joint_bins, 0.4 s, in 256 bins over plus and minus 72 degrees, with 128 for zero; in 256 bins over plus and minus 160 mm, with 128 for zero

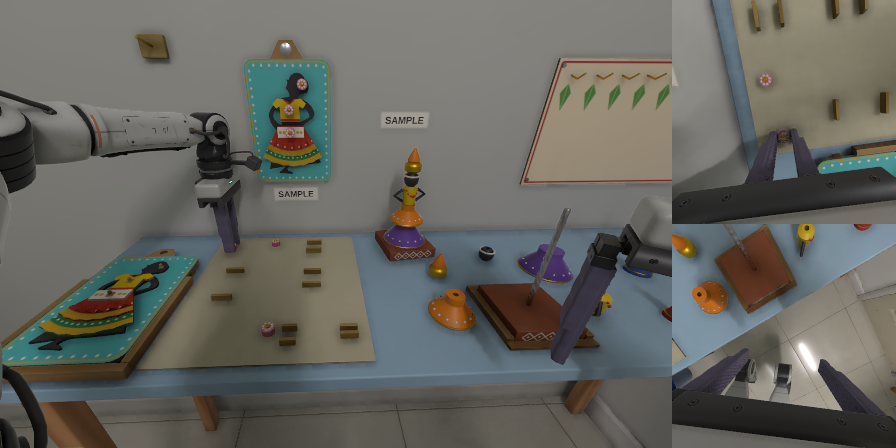R joints 118 26 -92 90 -64 100 -114, 440 -95 95, 0 0 -100, 0 -100 0, 128. L joints -30 121 16 68 -58 84 -63, 441 577 16, 1 0 -100, -78 -62 0, 25. Torso joints 117. Base. Head 36 26. Camera 144 54 333, 73 53 -44, 59 -81 0

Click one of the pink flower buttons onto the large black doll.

128 128 128 128 128 128 128 255 129 129 128 127 128 130 128 0 128 128 128 128 128 128
